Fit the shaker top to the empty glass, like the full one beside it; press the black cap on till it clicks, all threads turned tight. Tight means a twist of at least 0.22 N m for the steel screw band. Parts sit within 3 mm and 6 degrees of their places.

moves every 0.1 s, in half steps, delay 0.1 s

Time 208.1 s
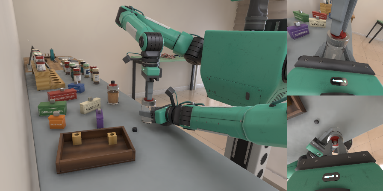C518 R508559434500600500481500598029e480478518 L506572437434521572574500568058e577527318

hold
R504486499
R504464499
R499450496500498500506
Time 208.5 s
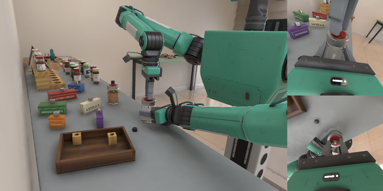C518 R509557434500600500481500598029e480477518 L506572437434521572574500568058e577527317

R496450488500494500500e509480498
R486468473500484500500e502486480
R474488454500468500500e492500461
R465514443500460500500e483514447
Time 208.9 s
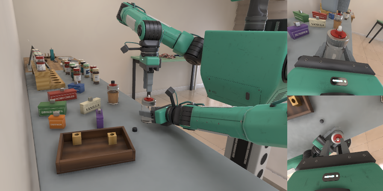C518 R506549429500600500472500596035e481474518 L506572437434521572574500568058e578527317

R463538440500462500500
R466556445500466500500
R471566451498470501500
R479570463498476501500
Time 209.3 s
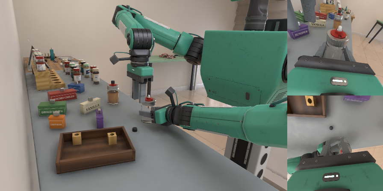C518 R498558417501600501446500584035e477478506 L506572437434521572574500568058e577527318

R486572473498482501500
R492564483498490501500
R498554494e494522479
R502534499e496514488
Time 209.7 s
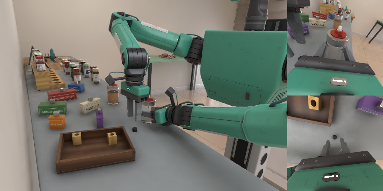C518 R495573412501600500437500578035e474487498 L506572437434521572574500568058e577527318

R503512500e498506494
Re501500494
hold
hold
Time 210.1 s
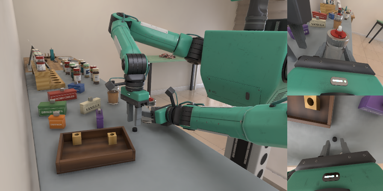C518 R495577412500600500437500578035e474488496 L506572437434521572574500568058e577527318

R506512501
R508526501
R508528501
R506524501
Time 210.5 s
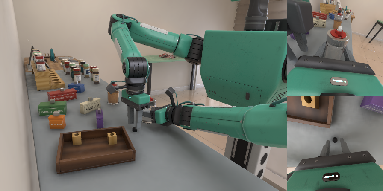C518 R496580412500600500437500578035e473489495 L506572437434521572574500568058e577527317

R503514500
hold
hold
R503498500501500502465
hold
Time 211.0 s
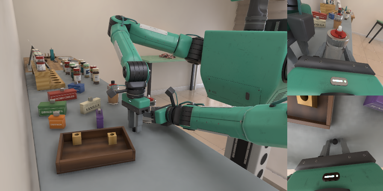C518 R496583412500600500437500578035e473491495 L506572437434521572574500568058e577527318

hold
hold
hold
hold
R502474503
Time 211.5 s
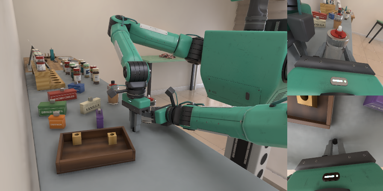C518 R496583412500600500437500578017e473491494 L506572437434521572574500568058e577527318

R504450505500498500500
R507444509500490500500
R511448514500478500500
R515446522500460500500
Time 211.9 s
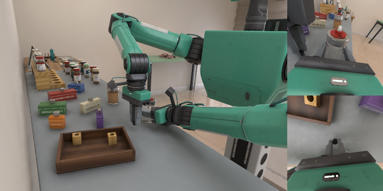C518 R496575413500600500435500576017e474487497 L506572437434521572574500568058e577527318

R520444528500442500500
R523440535500432500500e510480538
R527438540502430499500
R527444540503428500500
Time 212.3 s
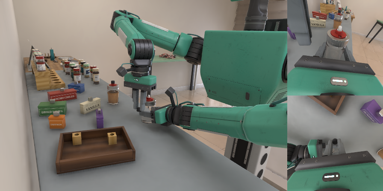C518 R500563419500600499411500545017e475483505 L506572437434521572574500568058e577527317

R527452540501428502500
R527460540500428500500
R526468538500430500500e507500538
R522480534502440499500e507500528
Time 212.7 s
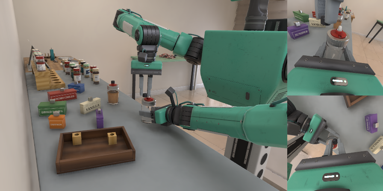C518 R505553428500600500400500492017e477482515 L506572436434521572574500568058e577527317

R517492525503452500500
R512508516501470502500
R509518508500486500500
R505514503
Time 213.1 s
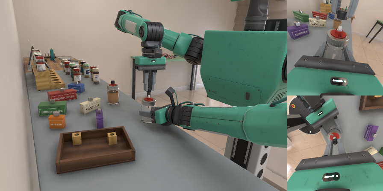C518 R508551434500600500409500458017e478483520 L506572436434521572574500568058e577527317

R503504500500498500500
hold
hold
R502508499
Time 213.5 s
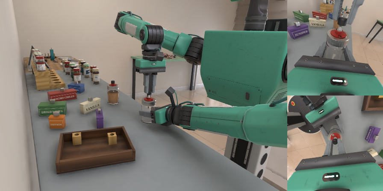C518 R509553434500600500411500455017e478484520 L506572436434521572574500568058e577527317

R500518497
R500524497
R502524499
R502524499
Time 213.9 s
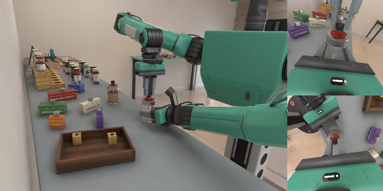C518 R509556434500600500411500455017e477485519 L506572437434521572574500568058e577527317

R502530499
R502532499
hold
hold
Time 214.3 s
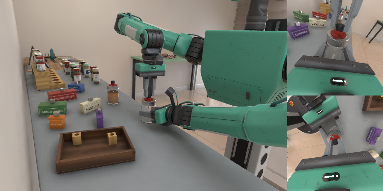C518 R509557434499600500411499455018e477486519 L506572436434521572574500568058e578527317

hold
hold
hold
R501514502
R501506502
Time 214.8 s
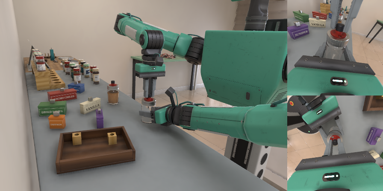C518 R509557434500600500411500455017e477486519 L506572436434521572574500568058e578528317

R501498502
R503494500
R503492500
R503492500
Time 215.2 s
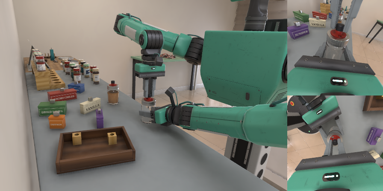C518 R508557434500600500411500455017e477487519 L506572436434521572574500568058e577527317

hold
hold
R502498499e500494497
R502500499500500500513 L503502500500500500526
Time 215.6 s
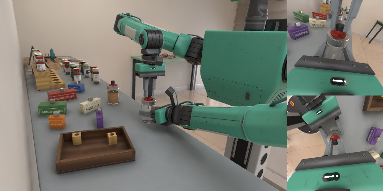C518 R509557434500600500411500455017e477486519 L506571437434520572574500568058e577527317

hold
hold
hold
R503494500 L505496496
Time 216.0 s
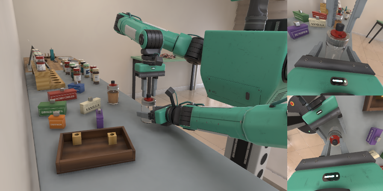C518 R508557434500600500411500455030e477486519 L506572437434521572574500568084e577527318

R501472502 L519490479
R499448506500500500529 L534482463
R493434513 L544476455
R482430525 L546472455
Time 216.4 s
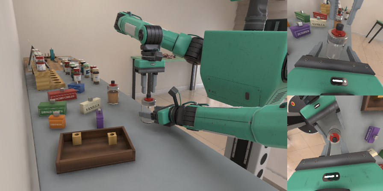C518 R508551434500600500411500455034e478484521 L510570433434521572574500568084e582526314

R466436540e522492557 L544462455
R457448552 L542452456
R461462547 L537450463
R472472535 L528456470
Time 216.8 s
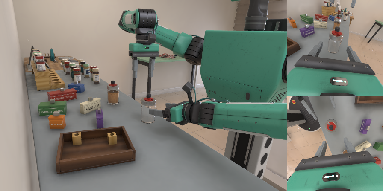C518 R502539440500600500411500455059e483483533 L518564424434521572574500568084e595519305

R487484518 L516474482
hold
R502500499
hold
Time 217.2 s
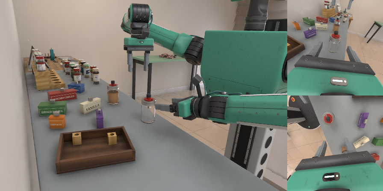C518 R497534447501600500411500455059e484484539 L523556418434521572574500568084e602514302

hold
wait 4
R504498502
hold
R503498500
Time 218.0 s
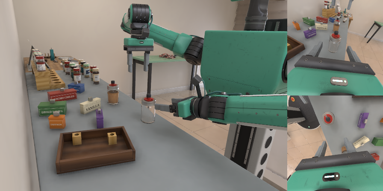C518 R497535447500600500411500455059e484484539 L523557418434521572574500568084e602515302

hold
L503498500
hold
hold
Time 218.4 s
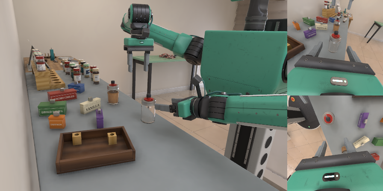C518 R497535447500600500411500455059e484484539 L523557418434521572574500568084e602515302

hold
hold
hold
hold
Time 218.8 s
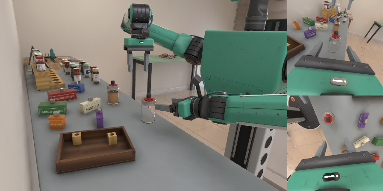C518 R497535447500600500411500455059e484484539 L523557418434521572574500568084e602515302

done
